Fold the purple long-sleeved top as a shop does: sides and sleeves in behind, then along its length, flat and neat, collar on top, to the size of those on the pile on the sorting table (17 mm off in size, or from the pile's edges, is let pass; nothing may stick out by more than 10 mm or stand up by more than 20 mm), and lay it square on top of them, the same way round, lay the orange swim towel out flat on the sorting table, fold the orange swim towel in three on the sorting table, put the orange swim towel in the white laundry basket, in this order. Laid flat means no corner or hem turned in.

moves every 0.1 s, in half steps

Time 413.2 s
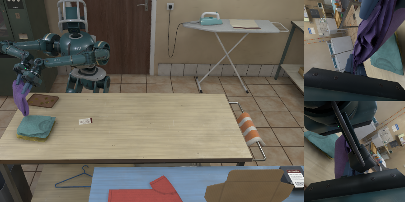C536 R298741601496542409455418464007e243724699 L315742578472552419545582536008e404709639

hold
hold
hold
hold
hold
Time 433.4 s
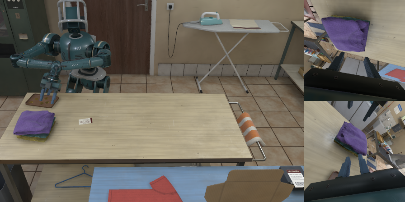C536 R331765615483548414442425470024e268738675 L347753577476581447597516480060e429712638

R464496523500482500500e436492538 L472472530492510473500
R471496518500486500500e449492532 L477478526495506478500
R478498514500490500500e462492528 L482484519495504485500
R488500508500494500500e479498516 L493492510499502492500
R496500502
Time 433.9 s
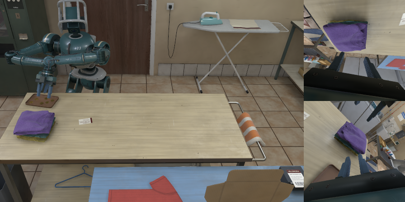C536 R325765619491548412445425464024e257736683 L342748582485582444597500475060e420706640

hold
hold
L492504493500504500540
L484508485498506501500
L476512476498510501500
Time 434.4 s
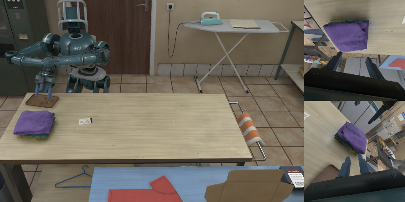C536 R325764619491548413445425464024e257736683 L341749580484582445596501473071e419707639

L471516469496514502500e478512495
L470520467496514502500
L471522469496516502500
L471522469496516502500
L471526469496516502500
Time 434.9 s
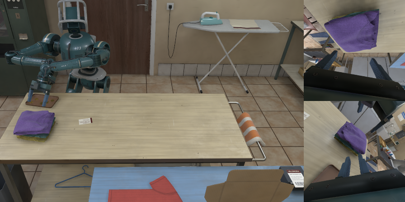C536 R325765619491548413445425464024e257736683 L333754572476580445592501461100e413712637

L472528473496516502500
L475530474496518502500
L476534476495518502500
L477536478495518502500
L480538480496518502500
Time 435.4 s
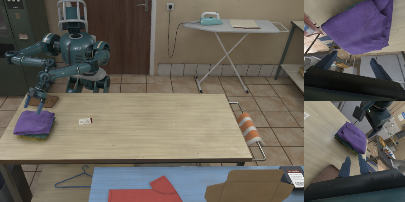C536 R325765619491548413445425464024e257736683 L326764565465577447584500445100e408720635

L482540484496516502500
L487544486498510501500
L489546490
L491546491e487516501
L493544494e489516500
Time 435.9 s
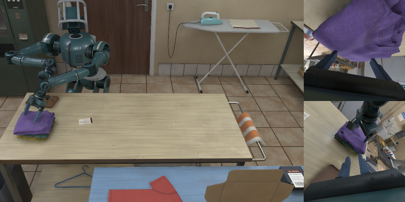C536 R325764619491548413445425464024e257736683 L323774562462577449580500440100e404728635

L498536495
L499528498
L499514498
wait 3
L500502500
hold
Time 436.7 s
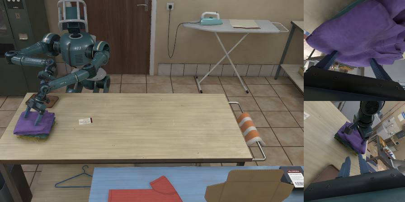C536 R325765619491548413445425464024e257736683 L322780562462577449580500440100e403731634

L500504500
L500502500
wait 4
L500502500
L500504500
hold
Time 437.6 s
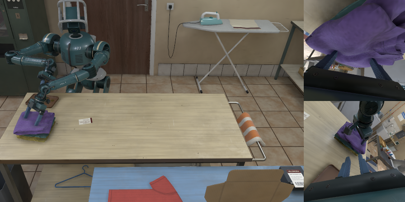C536 R325765619491548413445425464024e257736683 L322781562462577449580500440100e403731634

hold
hold
hold
L500502500
hold
L500504500
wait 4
L500504500
L500508500
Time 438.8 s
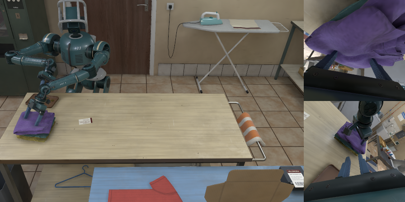C536 R325764619491548413445425464024e257736683 L322782562461577449580500440100e403731634

hold
hold
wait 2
L501504502499502498500
L499504503499506498500
L500504504500506500500
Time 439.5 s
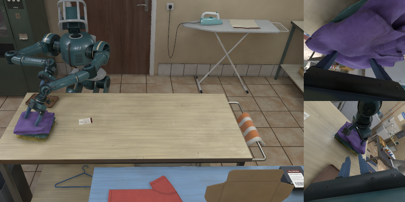C536 R325764619491548413445425464024e257736683 L322782562460576449579500438100e404732634

L500504504500506500500
L498504505500506500500
L499504507502508499500
L499504507502508499500
L498504505499506498500
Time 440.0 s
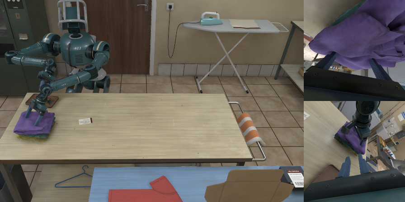C536 R325765619491548413445425464024e257736683 L322782563457576451575500434100e406732634

L498504505499504498500
hold
hold
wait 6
L499502498502498499500
L500502496502494499500
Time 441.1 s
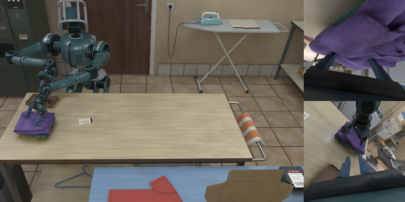C536 R325764619491548413445425464024e257736683 L322782563458576451576500435100e406732634

L500502496500492500500
L501502493500492500500
L501502493500492500500
L501502493500492500500
L504502494
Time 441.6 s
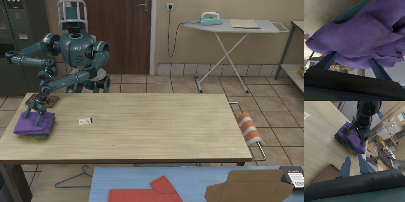C536 R325764619491548413445425464024e257736683 L322782562461576449580501439100e404732634

L507502497499498498500
L510502498
L510502498
hold
hold
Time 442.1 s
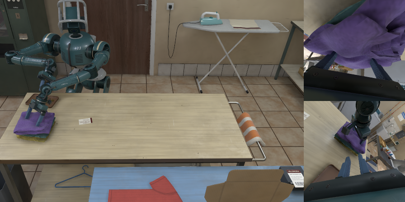C536 R325764619491548413445425464024e257736683 L324782562461576448580500440100e405732634

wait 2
L502490499
L502476499
L500458500
L499448503500498500500e499470503
L503444507502492499500e500462504
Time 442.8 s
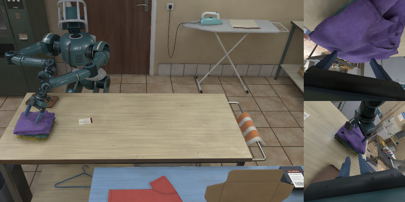C536 R325764619491548413445425464024e257736683 L324775562462577448580500441100e406728634

L508446514502486499500e504462505
L514452522502484499500e513462505
L518458531504484498500e519458507
L521462537504486498500e525464506
L522468538502488499500e527468506
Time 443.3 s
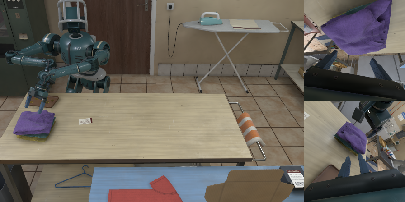C536 R325764619491548413445425464024e257736683 L328762568470578445587500452100e410718636

L519476533502490499500
L514484527501492497500
L507492515
hold
hold
hold
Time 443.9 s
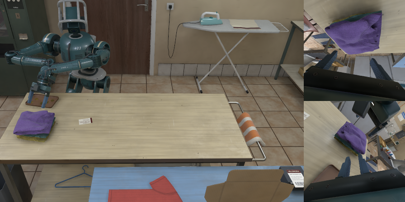C536 R325765619491548413445425464024e257736683 L331758574474579444590500457100e413713637

R496498502503498501526 L504498505502496505460
R493496503503496503500 L511492510505488511460
R489494505506496504500 L520486515509482516460
R485492507507494506500 L524482520511476519460
R483492506509492505500 L528482523511474519468
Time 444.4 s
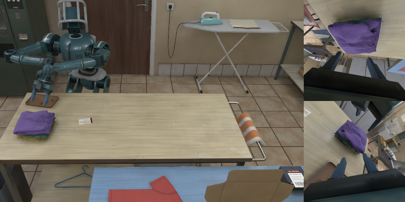C536 R323763620493551414448425460050e254734685 L335756577472579445594512468073e419712637

R485492505509492505500 L528484523511474519500
R485492505509492505500 L528488523512474521500
R489492505507492506500 L528490523512474521500
R489494505508492507500 L529492524512474521500
R491494504510492507500 L529494524512474521500
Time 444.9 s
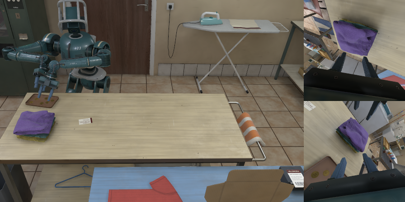C536 R319762621496556417454426451050e250731689 L341753582470579446595530491050e429711639

R490494502509494505500 L530498522512474521500e537496510
R490494502506494504500 L530500522512474521500
R493494503506494504500 L530500524512474521500
R493494503506494504500 L530500524512474521500
R493494503507494506500 L532500523512474521500
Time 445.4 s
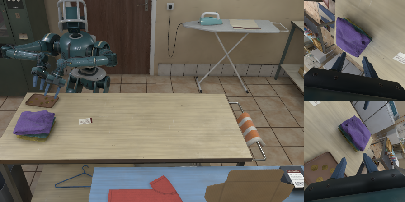C536 R317760622499562422461428443050e248729692 L350752589467578447585549520050e439712641

R493494503507494506500 L530502524511474519500
R495494502508494503500 L530502524511474519500
R495494502508494503500 L530502524512474521500
R495494502507494506500 L532504523512474521500
R495494504507494506500 L535504524512474521500
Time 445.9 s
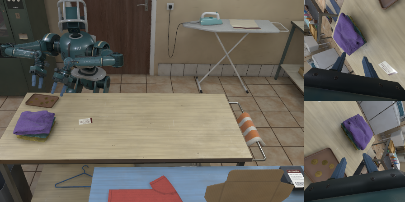C536 R315758623500567426468430436050e247726694 L358753595465577447567560544050e450715645

R495494502506494504500 L535504524512474521500
R495496502506494504500 L533506525512474521500
R496496502506494504500 L532508523512474521500
R497496503507494506500 L535508524512474521500e535508524
R499494503507494506500 L535510524511474519500
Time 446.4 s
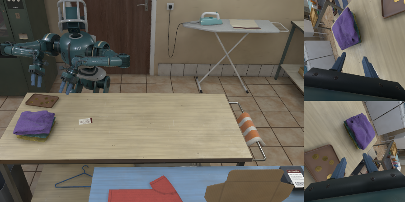C536 R314757623502571430473433431050e246725695 L366754601463576446544565562050e460718650

R499496503506494504500 L533510525511474519500
R498496501505496502500 L528510518510480517500
R498498501505498502500 L521508512508486512500
L511504506502492505500
L503502503501496502500
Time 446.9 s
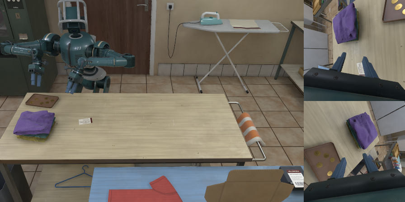C536 R314756624502575434478436427050e247723694 L374756606462575445522564573050e467721655

hold
hold
hold
B500501500
B500502501
B499504501
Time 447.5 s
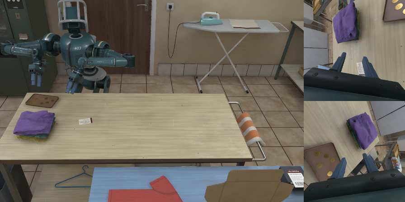C536 R315756624502575434478436427050e247723694 L375756606463575445521564574050e467721655

B498505502
B498507502
B498508502
B498510503
B498511503
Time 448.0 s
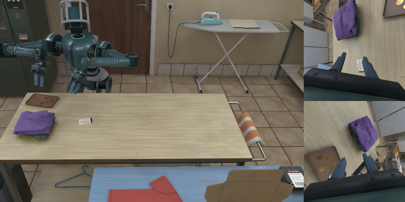C536 R319756623503575434479436426050e251723693 L379756606463575445521564574050e472721656

B497513504
B496514504
B496516505
B496517505
B496519505
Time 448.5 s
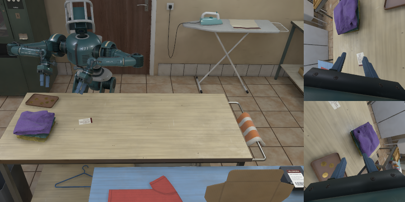C536 R330756622504575434480436426050e260723691 L391756606464575444520564574050e481721657

B495520506
B495522506
B495523507
B494524507
B494525508
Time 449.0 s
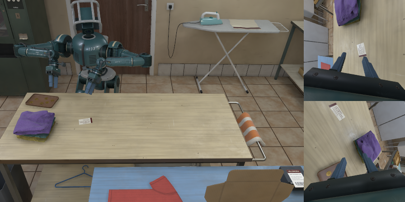C536 R345756621505575434482436426050e273723688 L406756606465575444518564575050e495721659

B494526508
B493528508
B493529508
B493530509
B493531509
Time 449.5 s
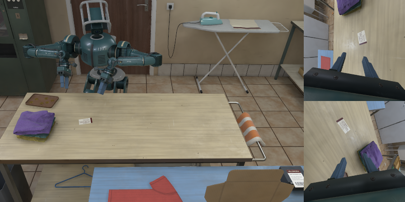C536 R362756620507575434484436425050e290723685 L424756606467575443516564575050e512721662

B492532509
B492533510
B491534511
B491535511
B491536510
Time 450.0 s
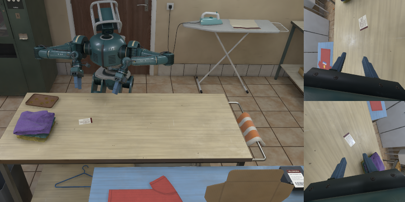C536 R387756619510575435487436425050e310723681 L449756608469575441513564576050e533721667

B491537510
B491538511
B491538512
B491538512
B491539511
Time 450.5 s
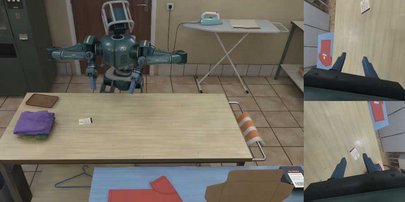C536 R410756619512575435490436424050e333723678 L472756610471575440510564576050e556721673

B490540511
B490541512
B490541512
B490541512
B490541512
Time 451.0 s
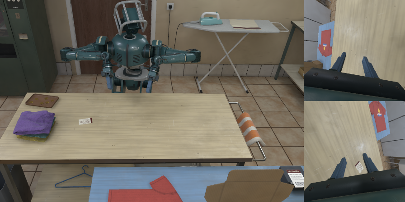C536 R440756620515575436493436424050e358723676 L502756615474575439506564576050e581721681

R500500500 B490542513
B489543513
B489543513
B490543512
B490542512
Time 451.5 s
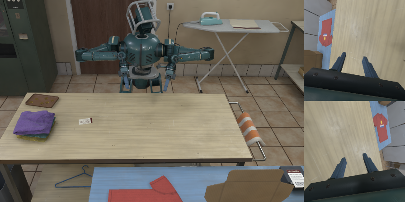C536 R469756623518575436497436423050e384723675 L531756621477575438503564577050e607721690

B490542513
B489542513
B489543512
B489543512
B490542513
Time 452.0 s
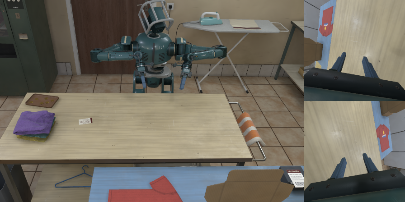C536 R494756627521575437500436423050e410723675 L557756627480575437499564577050e632721701

B490542513
B490541512
B490541512
B490540512
B490540512
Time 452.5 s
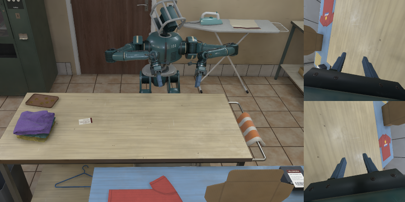C536 R524756633524575438504436423050e435723676 L587756636483575436496564576050e655721712

B490540512
B491539511
B491539511
B491538511
B491537511
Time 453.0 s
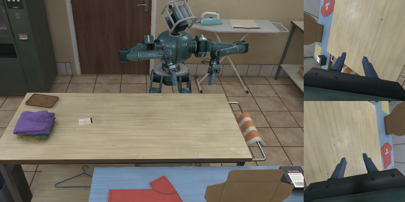C536 R547756638526575439507436424050e459723679 L609756643485575435493564576050e678721723

B491536511
B491535510
B492534510
B492533510
B492532510
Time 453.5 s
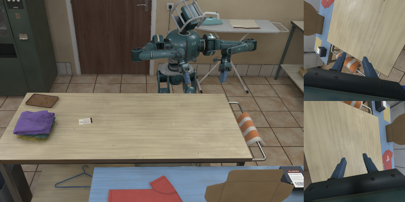C536 R572756645529575440510436424050e480723682 L634756653488575435490564576050e697721735

B492532509
B493531509
B493529509
B494528508
B494527508
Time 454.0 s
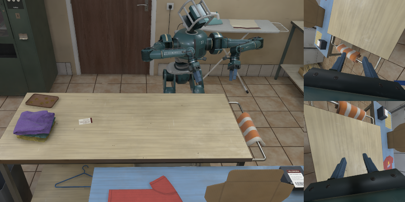C536 R591756651531575441512436424050e498723685 L652756661490575434487564575050e713721745

B494526507
B494524507
B494523507
B495521507
B495520506
